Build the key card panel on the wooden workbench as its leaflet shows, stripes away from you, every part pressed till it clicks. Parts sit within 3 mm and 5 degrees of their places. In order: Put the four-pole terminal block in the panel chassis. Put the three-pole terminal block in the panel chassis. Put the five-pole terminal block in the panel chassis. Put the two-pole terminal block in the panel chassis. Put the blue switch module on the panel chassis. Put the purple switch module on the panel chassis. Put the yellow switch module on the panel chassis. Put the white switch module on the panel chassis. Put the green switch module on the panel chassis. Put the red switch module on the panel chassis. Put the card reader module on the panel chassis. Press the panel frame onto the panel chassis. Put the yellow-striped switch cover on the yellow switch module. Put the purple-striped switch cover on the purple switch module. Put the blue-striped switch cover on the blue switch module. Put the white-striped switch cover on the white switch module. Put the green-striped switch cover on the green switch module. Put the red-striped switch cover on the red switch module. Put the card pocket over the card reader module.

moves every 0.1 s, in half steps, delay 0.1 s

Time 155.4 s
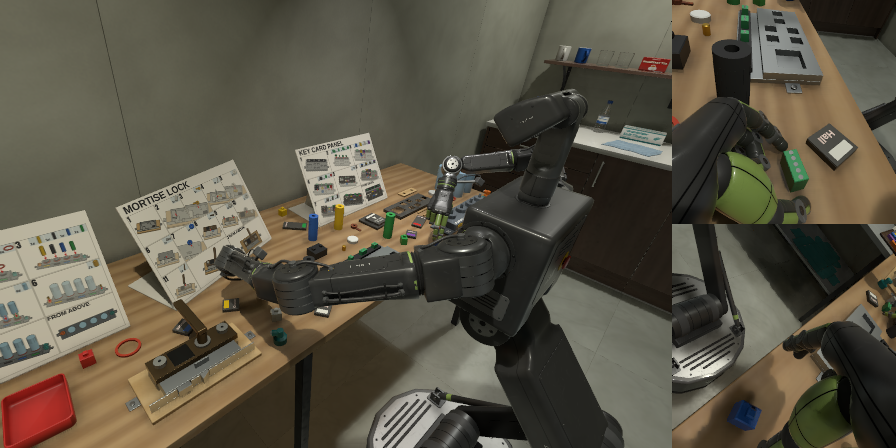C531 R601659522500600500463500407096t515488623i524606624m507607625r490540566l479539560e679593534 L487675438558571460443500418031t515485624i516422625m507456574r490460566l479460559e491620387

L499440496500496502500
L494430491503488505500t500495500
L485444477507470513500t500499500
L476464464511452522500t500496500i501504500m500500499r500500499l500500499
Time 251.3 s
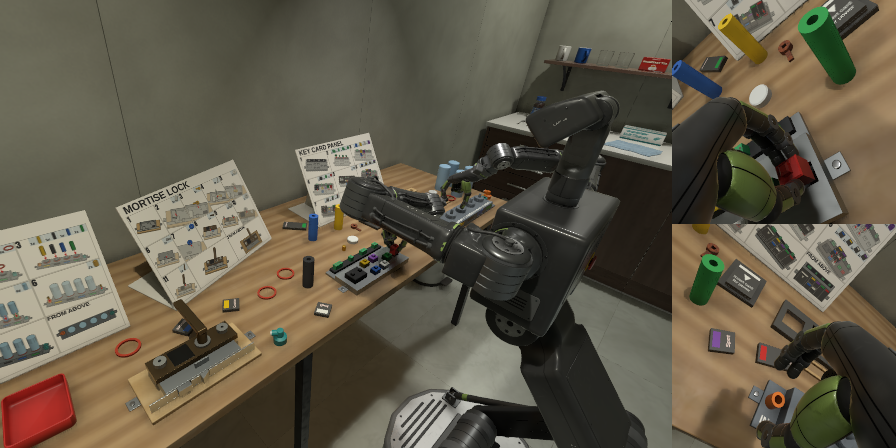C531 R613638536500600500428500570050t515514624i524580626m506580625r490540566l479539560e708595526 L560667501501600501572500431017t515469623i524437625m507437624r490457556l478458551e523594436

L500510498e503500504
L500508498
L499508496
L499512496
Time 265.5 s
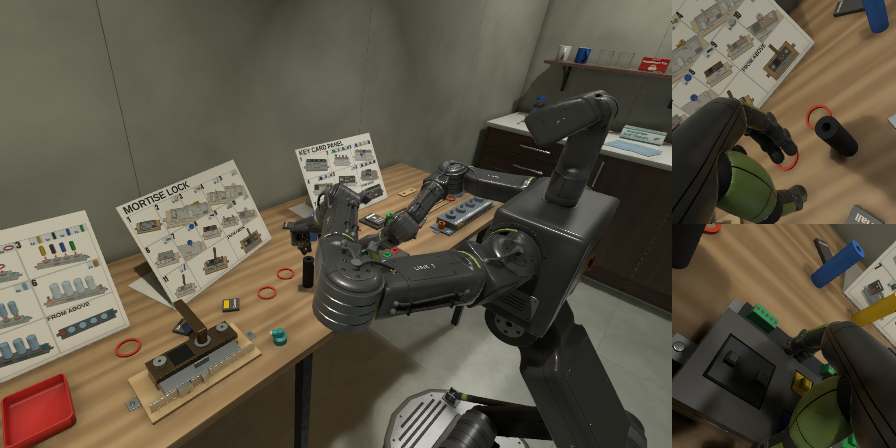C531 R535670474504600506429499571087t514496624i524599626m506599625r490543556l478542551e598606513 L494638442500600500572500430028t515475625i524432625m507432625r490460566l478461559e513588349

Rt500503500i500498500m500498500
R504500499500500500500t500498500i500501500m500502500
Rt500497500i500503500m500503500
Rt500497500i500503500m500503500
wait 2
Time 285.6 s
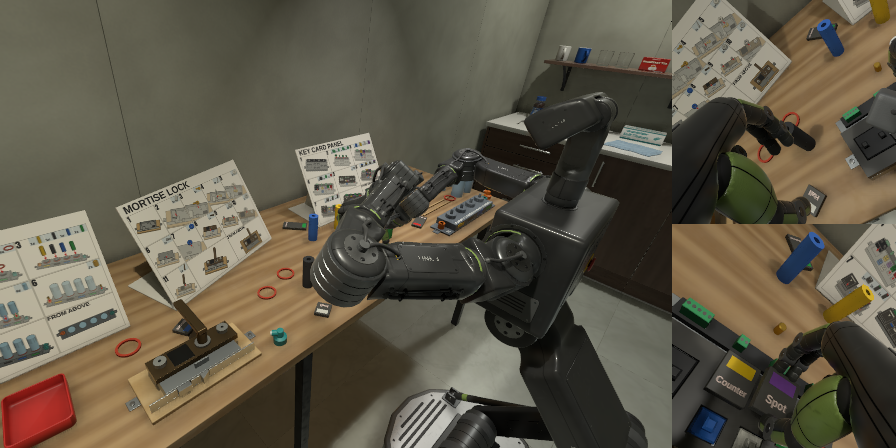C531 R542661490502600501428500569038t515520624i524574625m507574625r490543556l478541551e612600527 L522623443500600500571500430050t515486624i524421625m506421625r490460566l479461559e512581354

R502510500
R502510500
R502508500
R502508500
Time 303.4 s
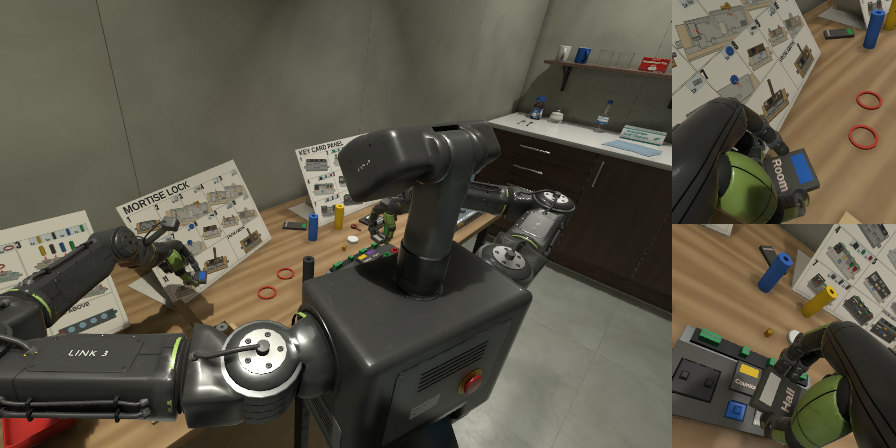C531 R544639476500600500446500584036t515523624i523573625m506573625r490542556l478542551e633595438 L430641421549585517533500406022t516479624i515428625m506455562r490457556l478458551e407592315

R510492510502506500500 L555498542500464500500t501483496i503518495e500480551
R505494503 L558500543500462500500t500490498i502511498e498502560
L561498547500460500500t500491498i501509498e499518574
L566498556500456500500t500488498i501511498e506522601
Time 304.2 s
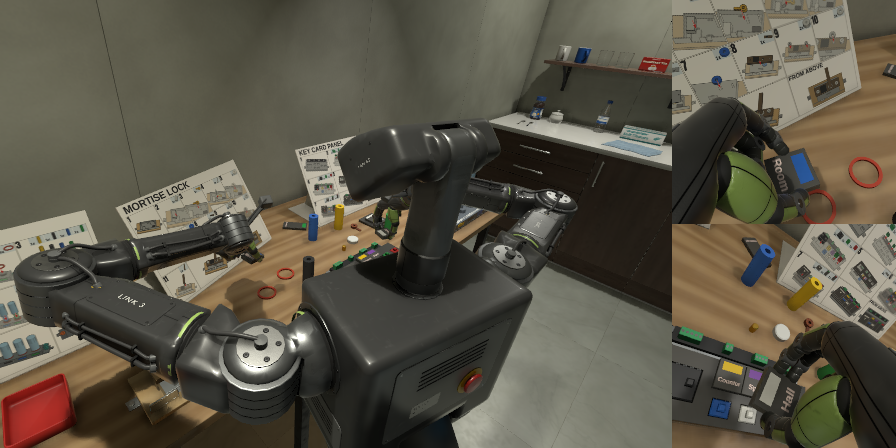C531 R546638478500600500449500586036t515523624i523573625m506573625r490542556l478542551e634595437 L459641446529585544584499446022t516479624i515428625m506455562r490457556l478458551e417592361

L585500568500446500500t501479495i503522494e609502647
L582500563500448500500e620504627
L573500559500452500500
L558500545500462500500
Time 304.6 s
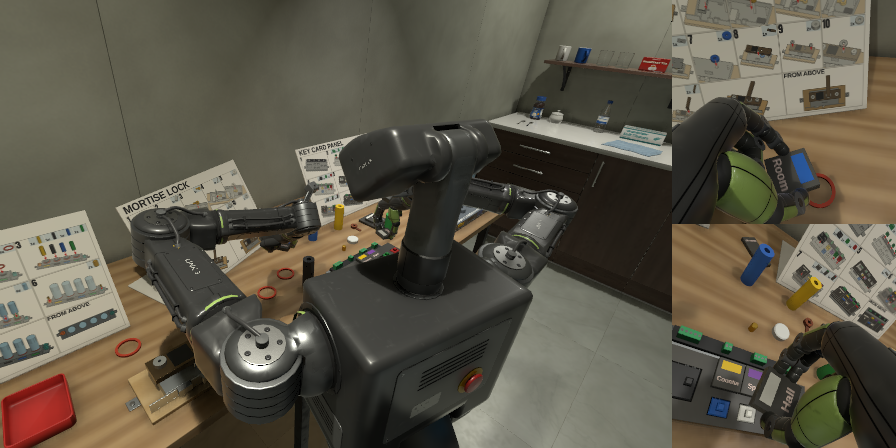C531 R547638478500600500449500586036t515523624i523573625m506573625r490542556l478542551e634595437 L477642462510585551599499483022t516479624i515429625m506455562r490457556l478458551e442593388

Rt500519495r500501499 L541498530500474502500
L521498514500486502500e544514524
L507498503502496500500t501480495i502520495
Lt501483496i502517496
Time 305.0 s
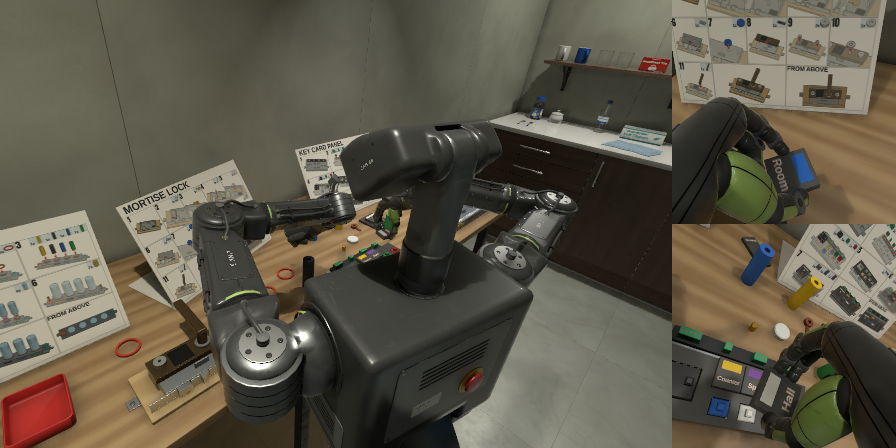C531 R547638478500600500449500586036t514523624i523573625m506574625r490543556l478542551e633595437 L484642468500585552600500500022t516479624i515429625m506455562r490457556l478458551e452596395

Lt501489498i502511498
Lt500491498i502510498
R502498498500502500500
R500498498 Li501510498
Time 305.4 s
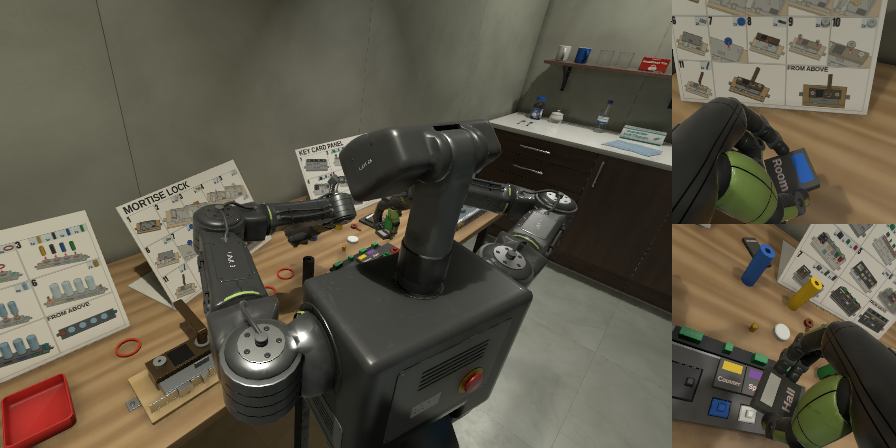C531 R546638478500600500449500586036t514523624i523573625m506574625r490543556l478542551e633595437 L484642468501585553600499500023t516479624i515428625m506455562r490457556l478458551e452596395

R500498498500500500500 L497498496
hold
hold
hold
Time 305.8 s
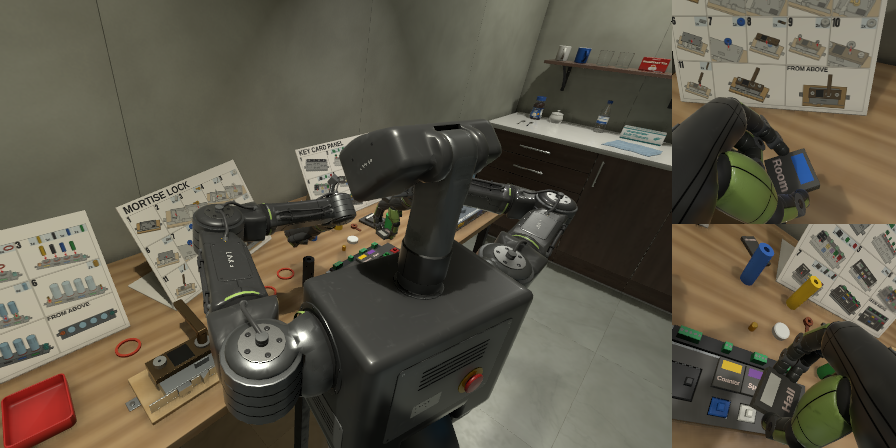C531 R547638478500600500450500586036t514523624i523573625m506574625r490543556l478542551e634595437 L484642468501585553600499500023t516480624i515428625m506455562r490457556l478458551e452596394

hold
B499496503
Rt503519495m500490497 B496491507
B494485511
R504496497 B493480515
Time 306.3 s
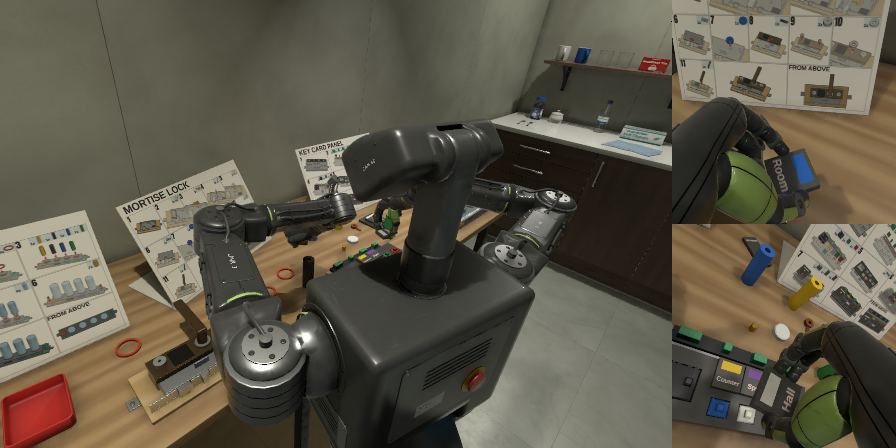C531 R547638479500600500448500585036t515523624i523573625m506574625r490543556l478542551e636595439 L485642468500585553600499502023t516480624i515428625m506455562r490457556l478458551e455596393

B491475519
B489470522
L500498498500498500500 B488465526
B487461529
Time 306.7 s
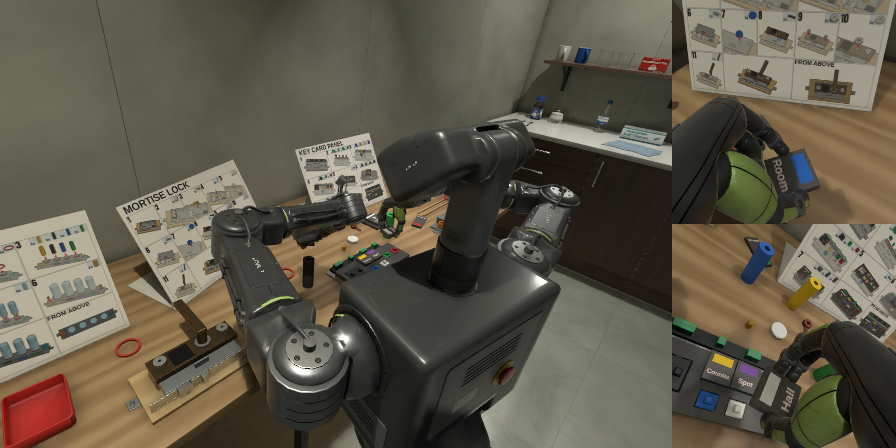C531 R552638482500600500442500582036t515523624i523573625m506573625r490543556l478542551e642595449 L490642467496585552600499509023t516480624i515428625m506455562r490457556l478458551e465596391

L500498498 B485457532
B483453535
B483450537
B482446540
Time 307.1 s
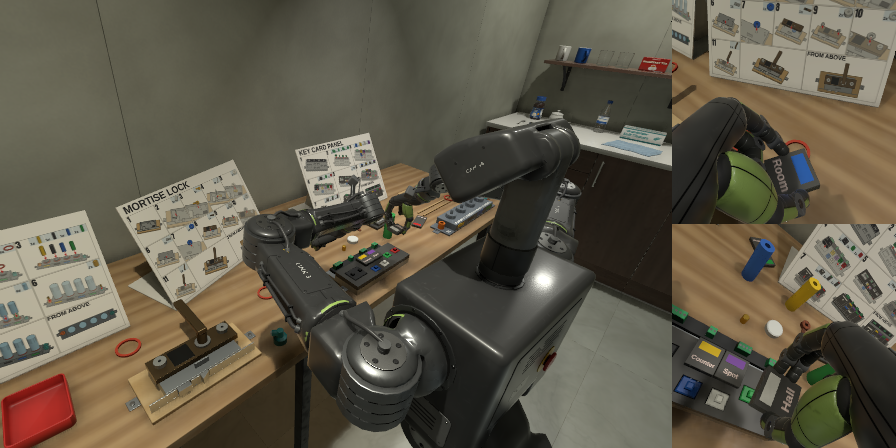C531 R558638487500600500434500575036t515523624i523573625m506573625r490543556l478542551e651595464 L498642465490585552598499520023t516480624i515428625m506455562r490457556l478458551e482596387

B481444542
B480443543
R499498496 B480440544
B480439545
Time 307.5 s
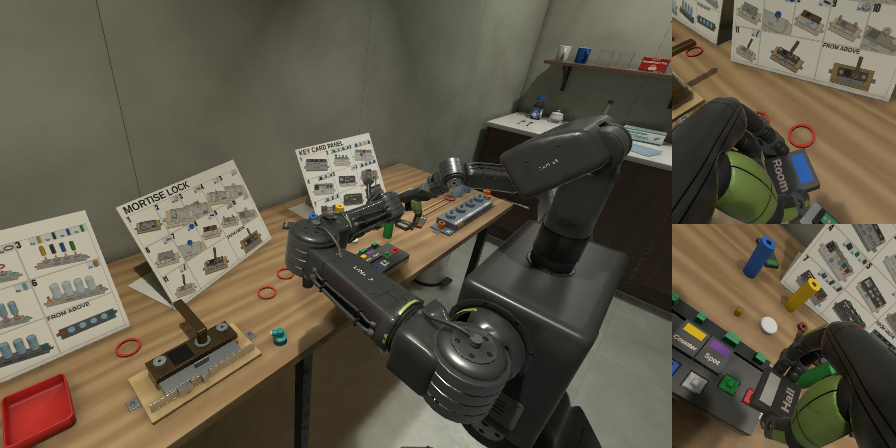C531 R565638495500600500425500566036t515523624i523573625m506573625r490543556l478542551e660595484 L509642465483585550594499533023t516480624i515428625m506455562r490457556l478458551e503596385

B480439546
B479439546
B479438546
B480440544
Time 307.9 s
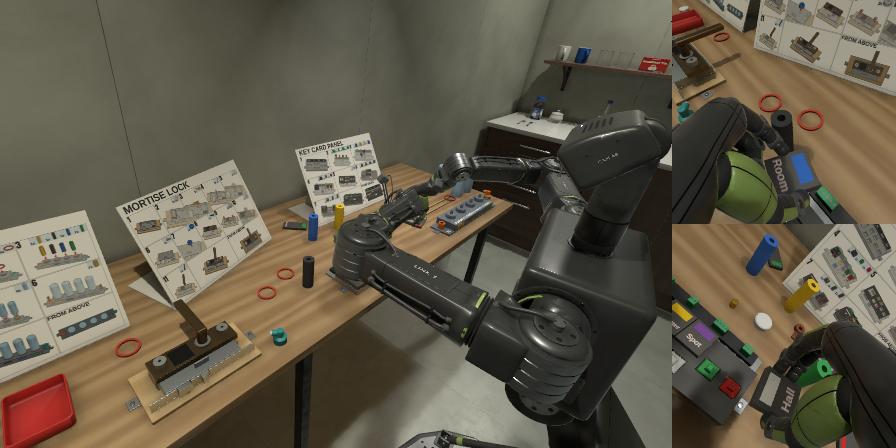C531 R571638504500600500416500554036t515523624i523573625m506573625r490543556l478542551e667595507 L519642466476585547589499546023t516480624i515428625m506455562r490457556l478458551e525596387

B480441543
B481442543
B481444542
B482447539
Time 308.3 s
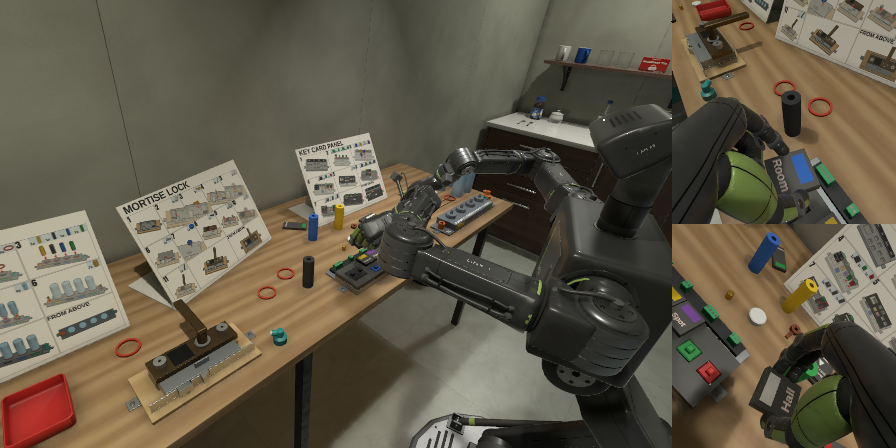C531 R575638513500600500410500543036t515523624i523573625m506573625r490543556l478542551e670595528 L529642469470585543582499557023t516480624i515428625m506455562r490457556l478458551e545596391

B483450537
B484454535
B485458532
B487461529
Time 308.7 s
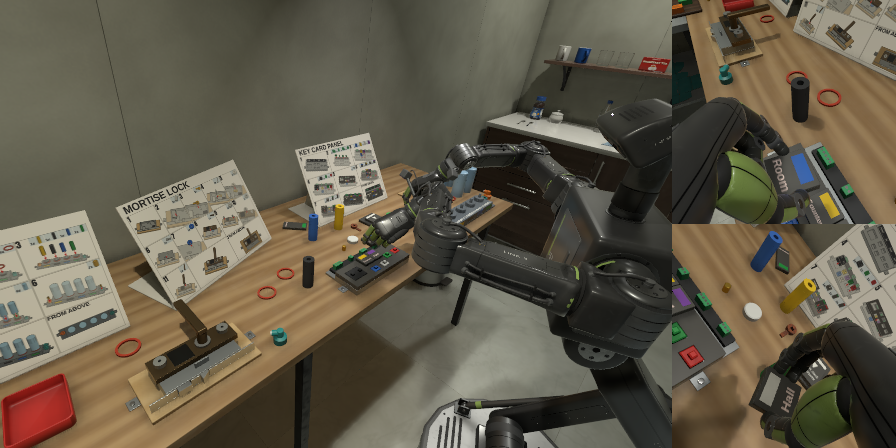C531 R578638521500600500405500533036t515523624i523573625m506573625r490543556l478542551e671595546 L537642472466585540575499566023t516480624i515428625m506455562r490457556l478458551e561596396

B488466525
B489471522
B491476518
Lt501490498 B493481514
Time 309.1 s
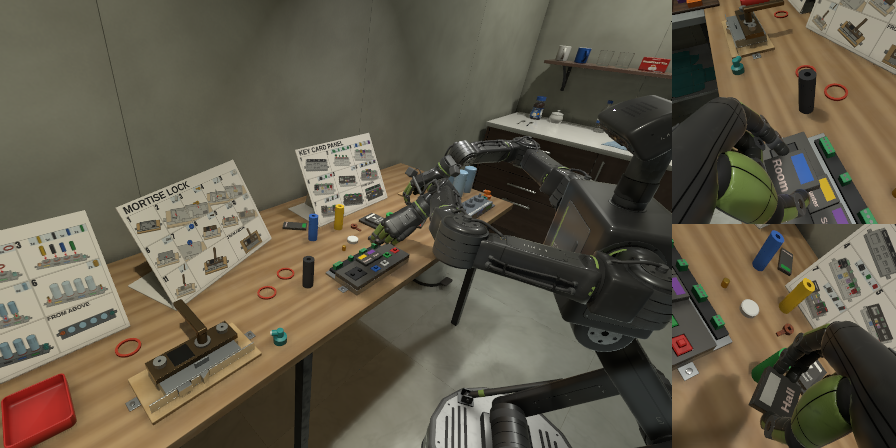C531 R580638526500600500403500526036t515523624i523573625m506573625r490543556l478542551e670595558 L542642475463585537571499571023t516480624i515428625m506455562r490457556l478458551e571596400

B495486510
B497491507
hold
hold
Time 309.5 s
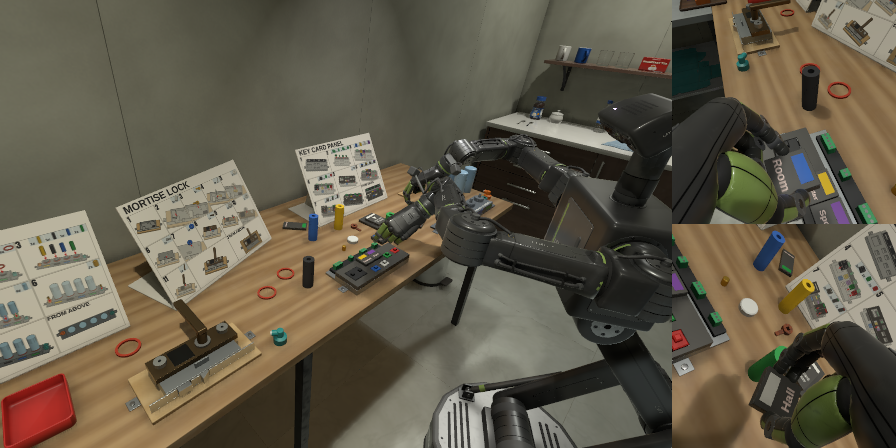C531 R580638528500600500403500524036t515523624i523573625m506573625r490543556l478542551e669595562 L543642476462585537569499572023t517480624i515428625m506455562r490457556l478458551e574596401

hold
hold
Rt501519495i500491499
hold
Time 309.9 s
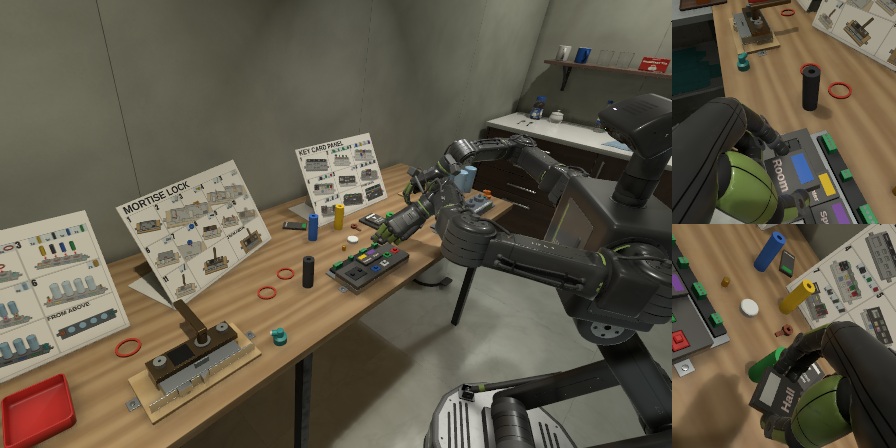C531 R580638528500600500403500524036t515523624i524574625m506574625r490543556l478542551e670595561 L543642475462585537569499572023t517480624i515428625m506455562r490457556l478458551e574596402

hold
hold
hold
L501520496
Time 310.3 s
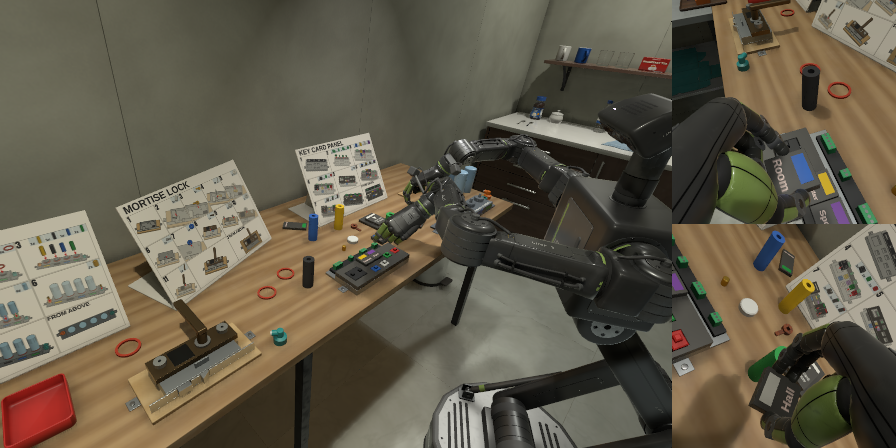C531 R580638528500600500403500524036t515523624i524573625m506574625r490543556l478542551e670595561 L543642476462585537569499572023t517480624i515428625m506455562r490457556l478458551e574596402

L501544494
L498566490500502502500
L498574490e500538498
L500564492
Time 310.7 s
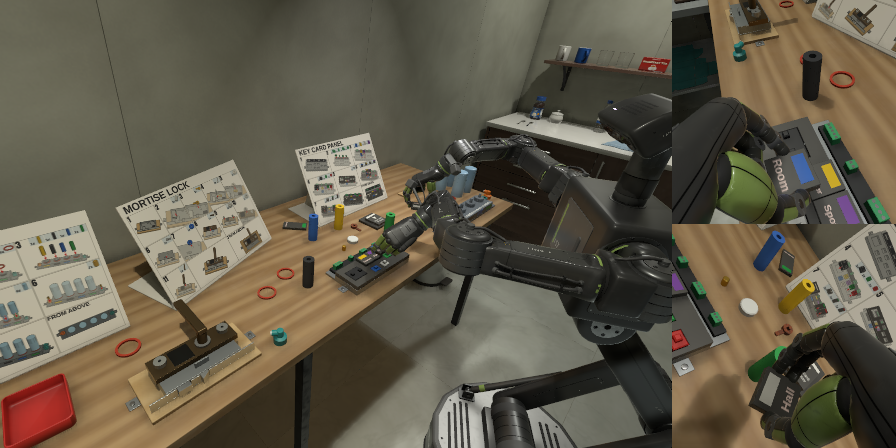C531 R580638528500600500403500524036t515523624i524573625m506574625r490543556l478542551e670595562 L543656474462585537570500572023t517480624i515428625m506455562r490457556l478458551e574603401

L501544496
L502520498
hold
hold
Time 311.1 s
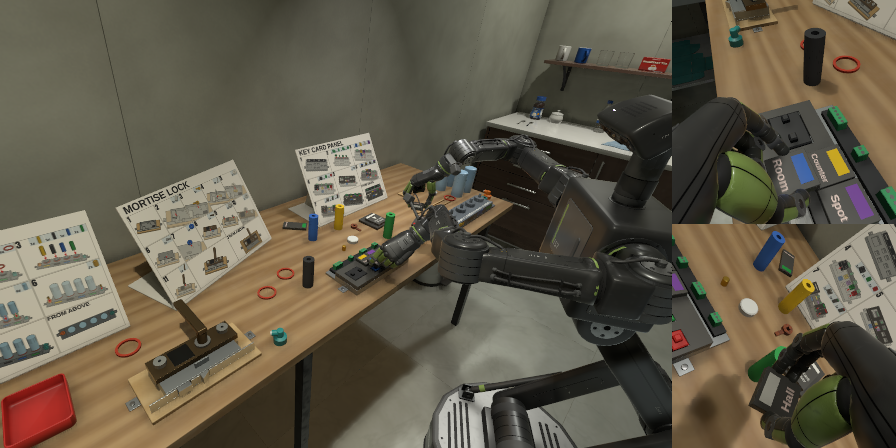C531 R580638528500600500403500524036t515523624i524573625m506574625r490543556l478542551e670596561 L543662474462585537570500572023t517480624i515428625m506455562r490457556l478458551e574607401

L502498498
L503502493497500507500
L504506491494500511500e504510509
L505506495496500509500e505522503
L504506497
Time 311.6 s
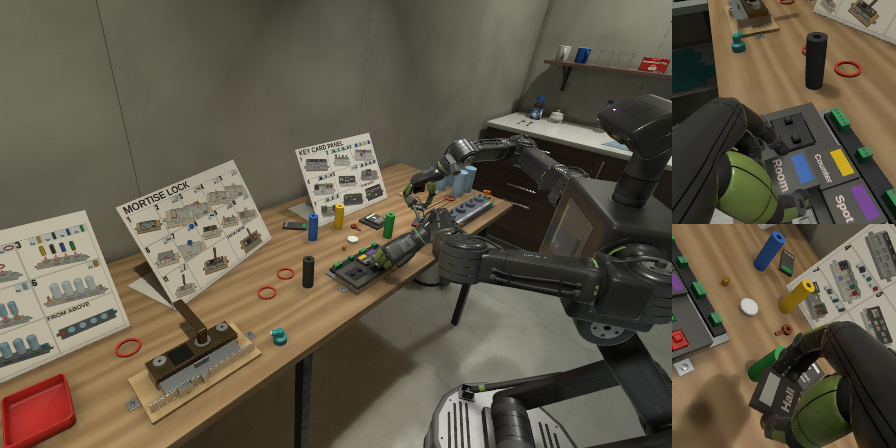C531 R580638528500600500403500524036t515523624i524573625m506574625r490543556l478542551e670595562 L543663473457584535570506572023t517480624i515428625m506455562r490457556l478458551e575609402

L502508498e503518504
L502510498e502520502
L502508498e504524497
L502506498e504522499
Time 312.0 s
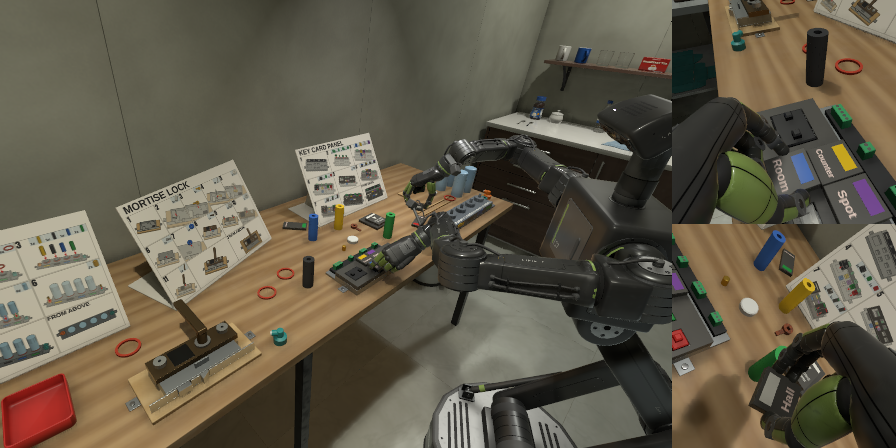C531 R580638528500600500403500524036t515523624i524573625m506574625r490543556l478542551e670595562 L543665473457584534569506572023t517480624i515428625m506455562r490457556l478458551e575613401

L502510498e504520501
L502508498e504520501
L502508498t499489499i501511498e504518501
L502510498t500487498i502513497e505518503
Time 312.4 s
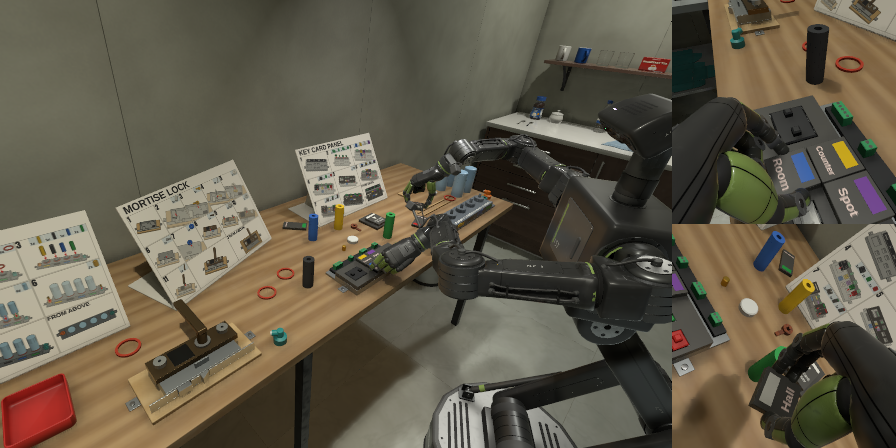C531 R580638528500600500403500524036t515523624i524573625m506574625r490543556l478542551e670595561 L543667473457583534569506572023t518479624i515428625m506455562r490457556l478458551e576617401

L502514498t499485497i502515496e505516503
L502518498t499483497i502518496e504514501
L500522498t498482496i502520495
L500526498t498480495i503522494
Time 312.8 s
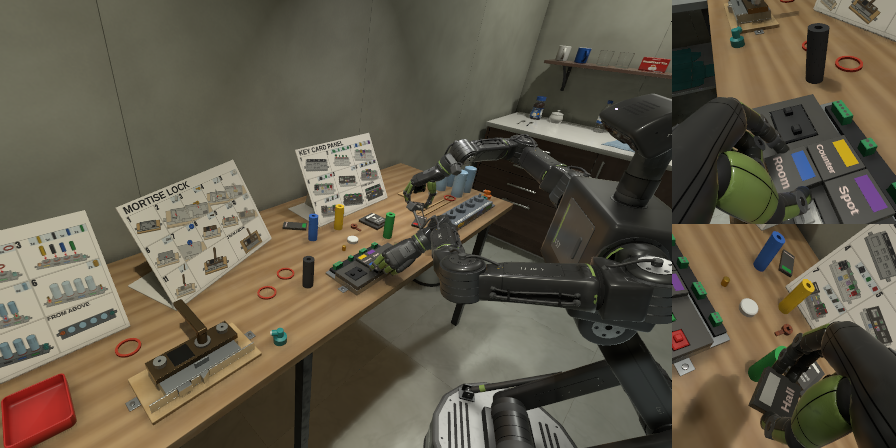C531 R580638527500600500403500524036t515523624i524573625m506574625r490543556l478542551e670595561 L543667473456583535570506572021t519478624i515428625m506455562r490457556l478458551e576619401

L500530498498500498500t498480495
L498500498500500500500
L498498498498500498500
hold
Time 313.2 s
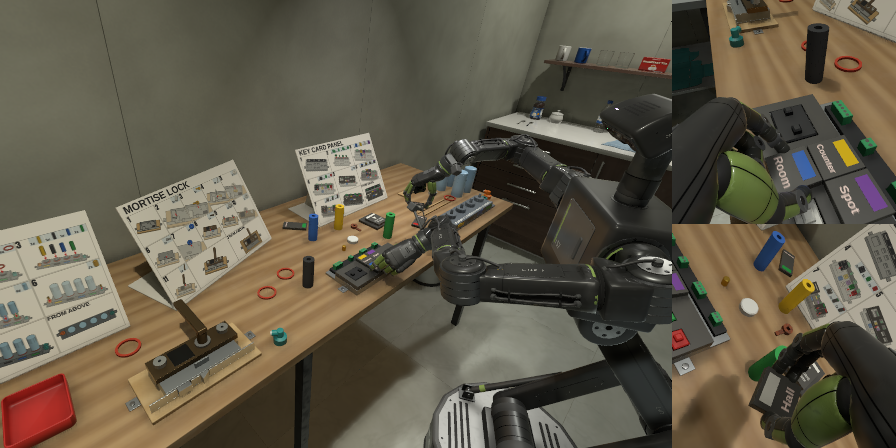C531 R580638528500600500403500524036t515523624i524573625m506574625r490543556l478542551e670595561 L543667473457583536570506571021t518478624i516428625m506455562r490457556l478458551e576619400

Rt502519495 L502502498
hold
Lt500480495i502522494
hold
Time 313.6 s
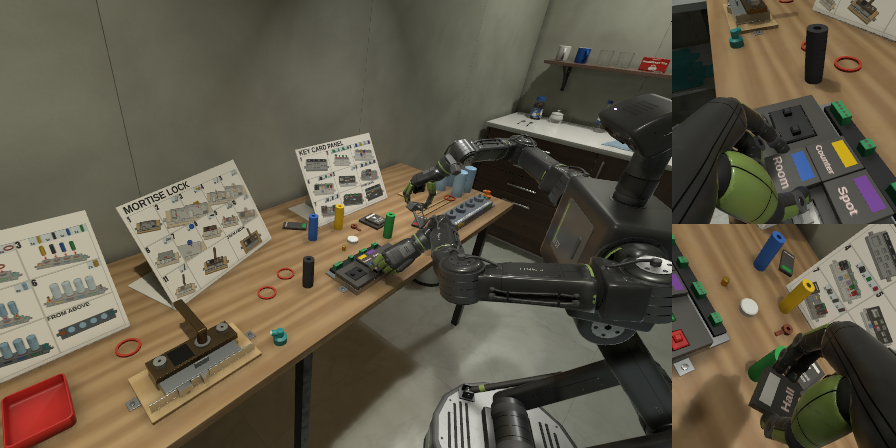C531 R580638528500600500403500524036t515523624i524574625m506574625r490543556l478542551e670595561 L543667473457583535570506571021t518478624i516428625m506455562r490457556l478458551e576619400

L502498498498500498500
L502496498
L502496498
Lt501479495
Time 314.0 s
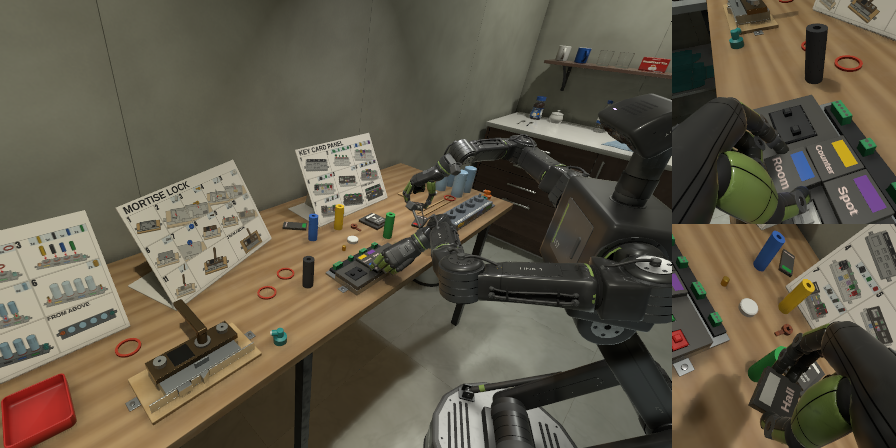C531 R580638528500600500403500524036t515523624i524574625m506574625r490543556l478542551e670595562 L543667473457584534570506571021t518478624i515428625m506455562r490457556l478458551e576619401

Lt501486497i502515497
Lt500491499i501510499
Lt500493499i501507499
Lt500497500i500503500
Lt500501500i500499500
Lt500503500i500497500
Lt500504500i500496500
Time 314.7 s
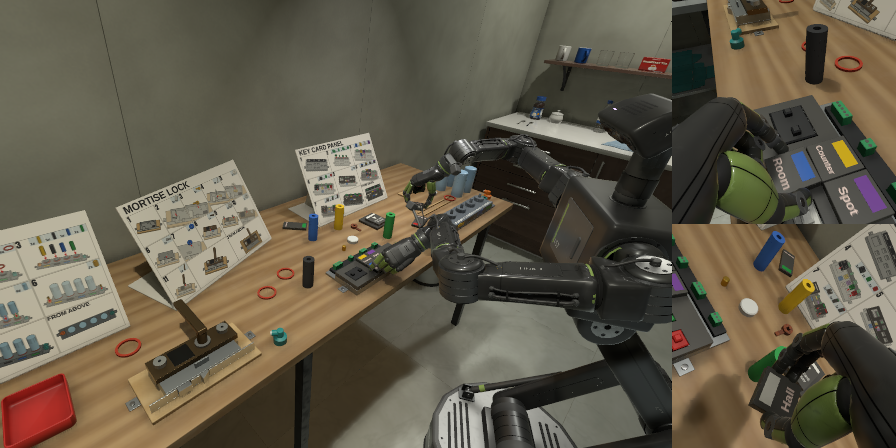C531 R580638528500600500403500524036t515523624i524574625m506574625r490543556l478542551e670595561 L543667473457584534570507571025t519480625i515425626m506455562r490457556l478458551e576619401

hold
Lt500503500
Lt499503500
Lt499504500
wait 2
Lt499505500
Rt503519495i498490498
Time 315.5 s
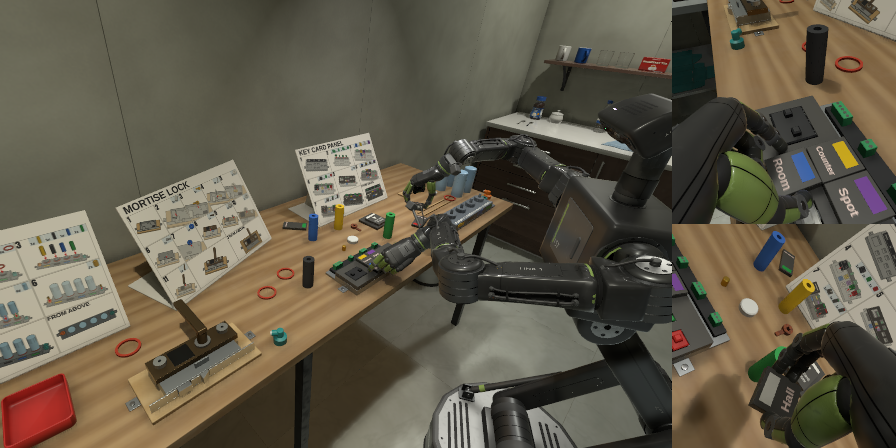C531 R580638528500600500403500524036t515523624i524574625m506574625r490543556l478542551e670595562 L543667473457584534570507571028t519482624i514423626m506455562r490457556l478458551e576619401

hold
Lt499505500
hold
Lt499506500
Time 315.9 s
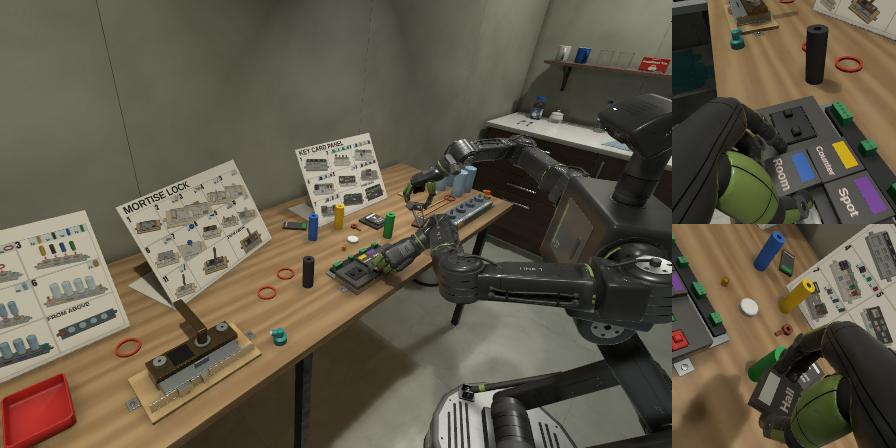C531 R580638528500600500403500524036t517523624i523574625m506573625r490543556l478542551e670595562 L543667473457584534570507571028t518482624i514423626m506455562r490457556l478458551e576619401

hold
L502492498
Rt500519495 L502484498t499506500
L502480498
L500482498500500498500t497495501i501507500m500501512r500503510l501503509
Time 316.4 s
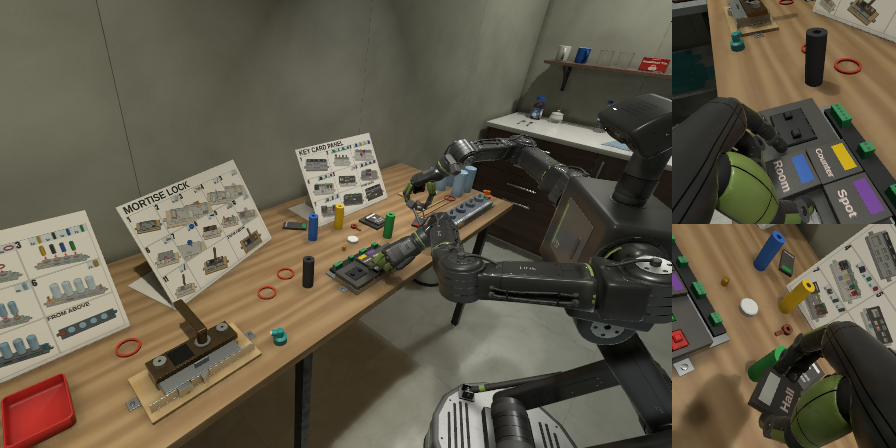C531 R580638528500600500403500524036t516523624i523574625m506573625r490543556l478542551e670595561 L543664473457584534570507571034t518487624i514423626m506455562r490457556l478458551e576618400

L498488498492498491500t497488501i500514500
L498494500484498483500t498488501i501514500
L498494502483498477500t499488500i500507500
L496494503481498475500t500489500i500505500
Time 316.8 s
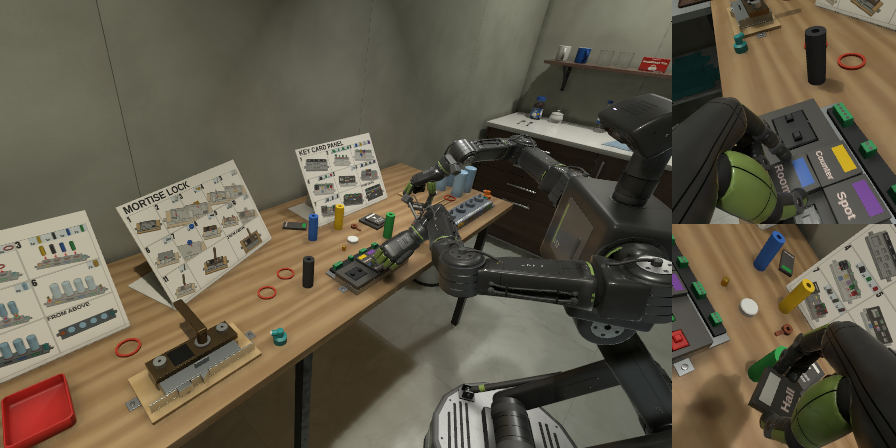C531 R580638528500600500403500524036t516523624i523574625m506573625r490543556l478542551e670595562 L543663473467591526570505572013t515475625i515437626m506456574r490460566l479461560e577616404

L496494503481500475500t501496499i501507499m500500499l500499499
L498496502483500477500t500497500i500503500m500501500l500499500
L498496502483498477500t500498500m500500501e514478540
L496496503481500477500i500498500m500500501
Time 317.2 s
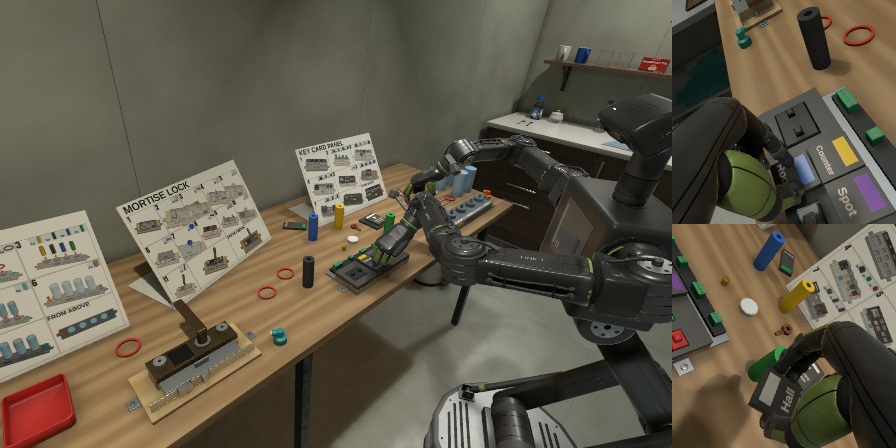C531 R580638528500600500403500524036t516523624i523574625m506573625r490543556l478542551e670595562 L543663474485598512570502572005t515469625i516441626m506457574r490460566l479461559e579612411

L496494503481500477500
L498496502483500479500
L500496500491500487500
L502496498497500496500
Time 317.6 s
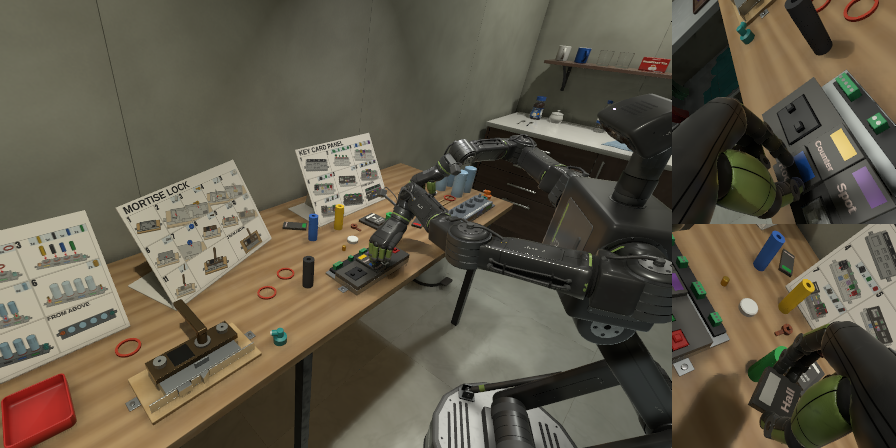C531 R580638528500600500403500524036t516523624i523574625m506573625r490543556l478542551e670595561 L543663474500600500570500572004t515467625i516440625m506456575r490460566l479460559e584609419

Rt500519495i500490498
hold
L502500498
L501504496
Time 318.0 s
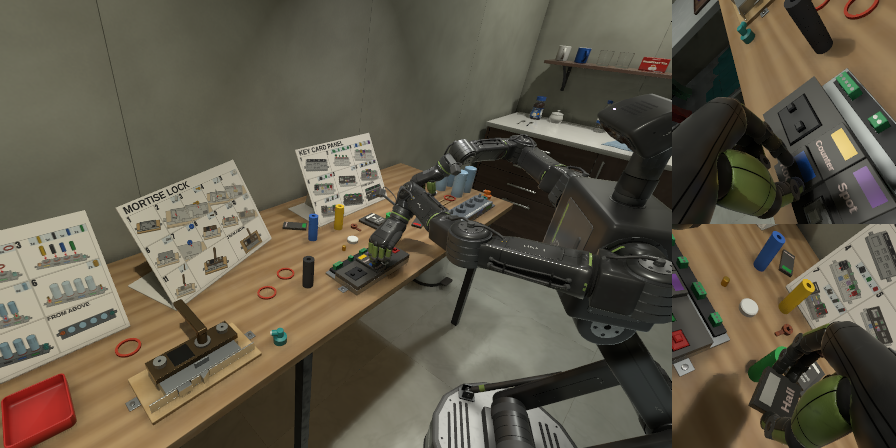C531 R580638528500600500403500524035t515523624i524573625m506573625r490543556l478542551e670595561 L543663474500600500570500572004t515467625i516440625m506456575r490460566l479460559e584609419

L501508496
L501508496
L502510498
L502514498
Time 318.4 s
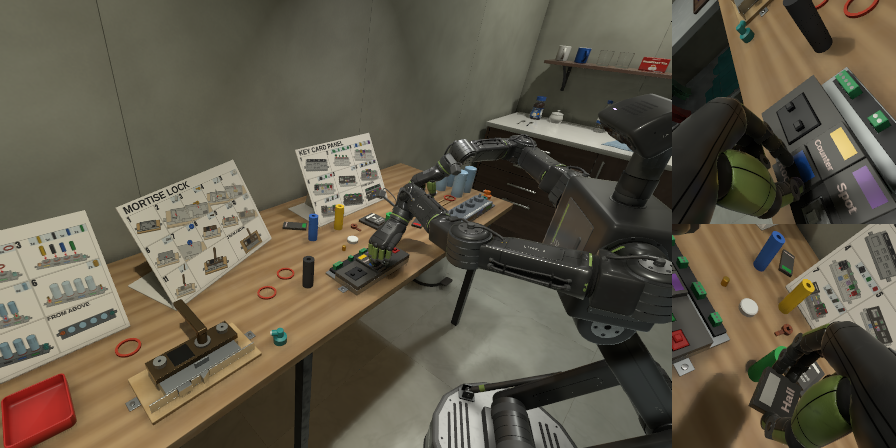C531 R580638528500600500403500524035t515523624i524573625m506573625r490543556l478542551e670595561 L542664474499600500570500572004t515468625i516440625m506456575r490460566l479460559e584610419

L502518498i499499500
L502522498t500499499
L502526498
L504532497t500498500
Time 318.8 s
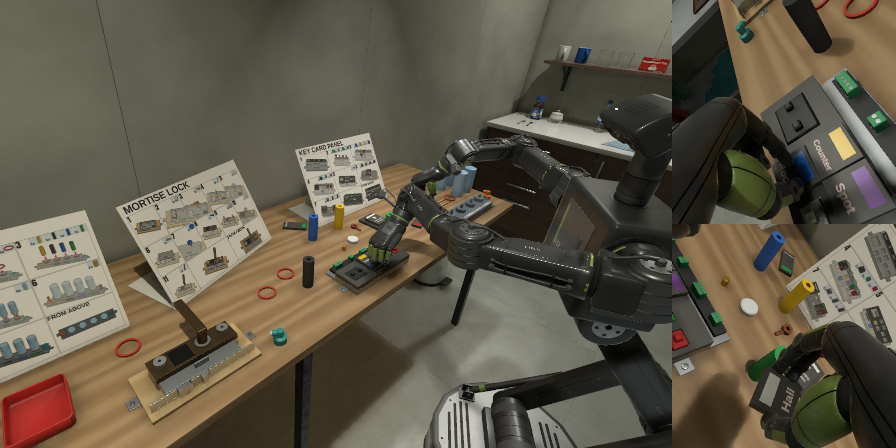C531 R580638527500600500403500524035t515523624i524573625m506573625r490543556l478542551e670595561 L542664474498600501570501572005t515468624i516440625m506456575r490460566l479460559e584611420

L504536497t500496500i500501500m500500499
L500500498t501492499i501505499m500500497r500499498l500500498
Lt501491498i501507498r500500497
L498502498500500500500t501493498i501507498m500500497r500500497l501500497
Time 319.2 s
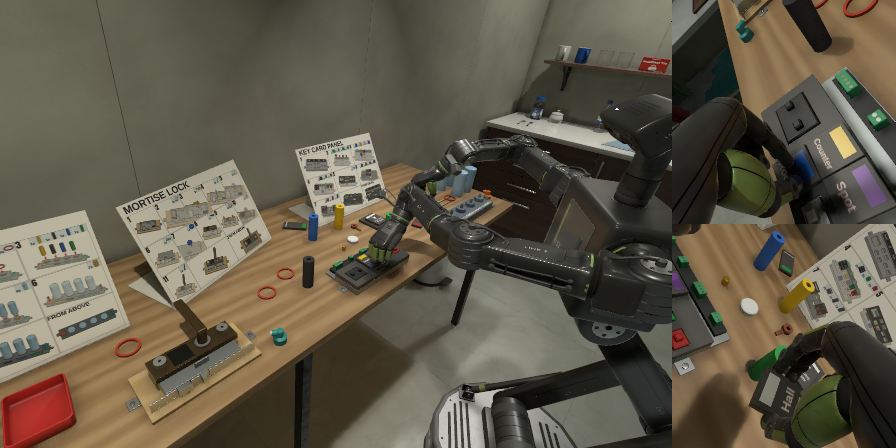C531 R580639528500600500403500524035t515523624i524573625m506573625r490543556l478542551e670595561 L542664474500600500570500572000t515462623i516445624m506456572r490460564l478460558e584611420

Lm500500497r500500497
Lm500500497r500500497l501499498
Lm500500497r500500497l500500498
L503494495t499508502i499492502m500501504r500501503l500501503
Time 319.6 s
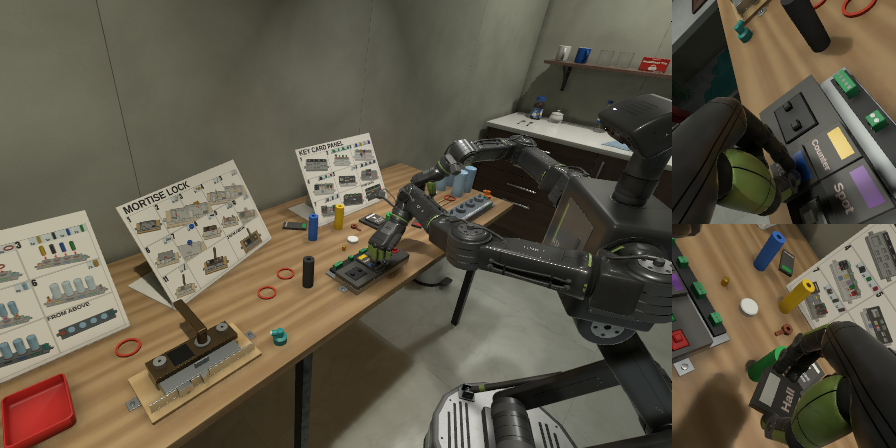C531 R580638528500600500403500524035t515523624i524573625m506573625r490543556l478542551e670595561 L542664474499600500570500571000t516460623i517447623m507456569r490460561l479460555e584611419

L503486495t499509502m500500506l500502503
L504482497t499507502r500500503
Lt500501500r500499502l500500502
hold
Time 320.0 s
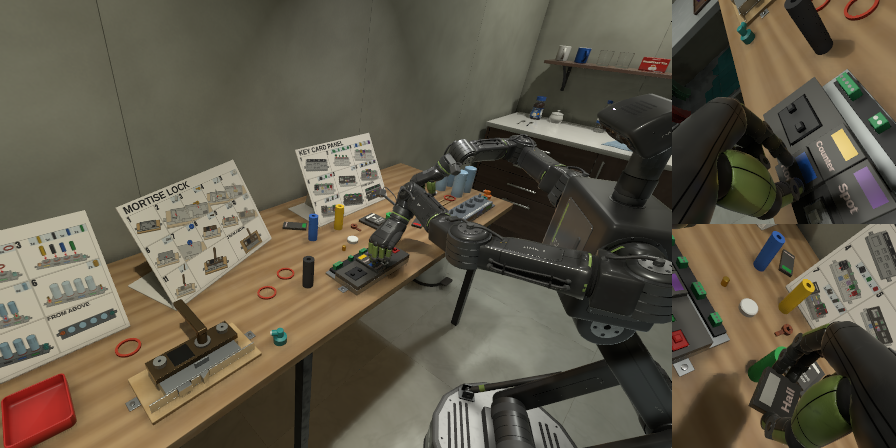C531 R580638528500600500403500524035t515523624i524573625m506573625r490543556l478542551e670595561 L543662474499600500570500572005t515468625i516440625m507456575r490461565l479462558e583610419

hold
hold
L501482496
L502466491500504500500
Rt502519495 L506466468500516500500e470472453
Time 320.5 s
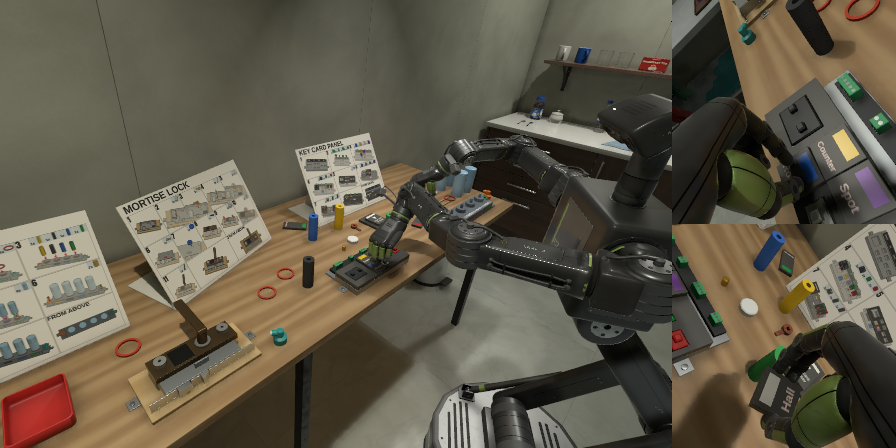C531 R580638528500600500403500524035t515523624i524573625m506573625r490543556l478542551e670595561 L543660474499600500570500571004t515467624i516440625m507456575r490460566l479461560e582608418

R501498496500502500500 L510476441500530498500e453468410
R495500487500512500500 L514484418500542498500e450466384
R489502478502522500500 L520490406500550498500e457466370
R483506469502536500500 L521492400500554498500e471472359
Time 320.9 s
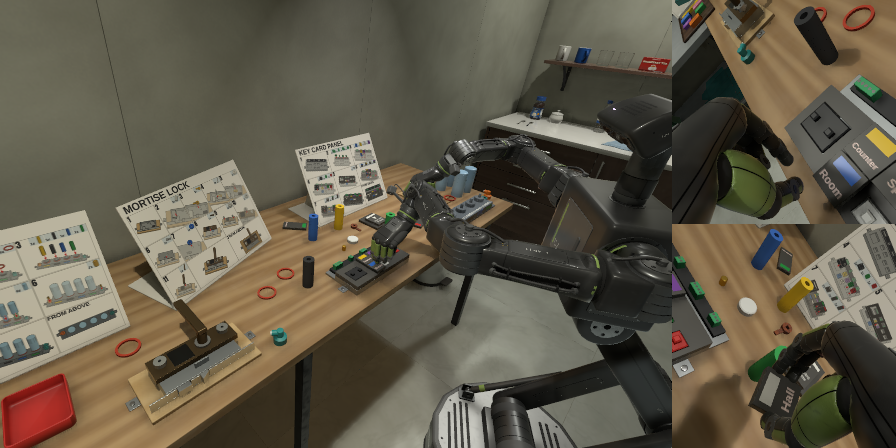C531 R579639526500600500405500530036t515523624i524573625m506573625r490543556l478542551e666595561 L545655461499600500586500551004t515467624i516440625m507456575r490460566l479461560e572601393

R478508462500550500500 L522492398500556498500e486482360
R473510457500558500500 L522492396498556498500e501484353
R472510455502560500500 L521494400500556498500e516498356
R472510455502560500500 L520494408500552498500
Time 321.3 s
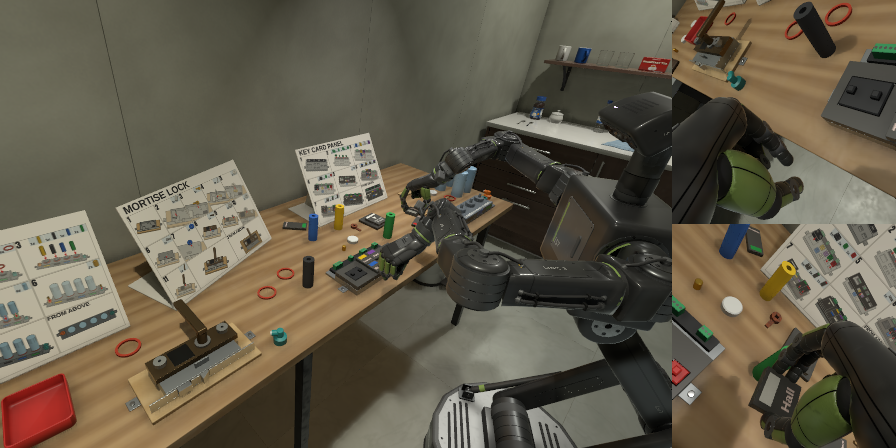C531 R573641518500600500423500563036t515523624i524573625m506573625r490543556l478542551e645592555 L549654438500600500599500511004t515467624i516440625m507456575r490460566l479461560e571598361

R470506453502560500500 L518492417500546500500
R474512452500560500500e406496437 L516496436500534500500
R474510452500560500500e414474428 L510494457500524500500
R472508455500560500500e423460422 L506496478500514500500
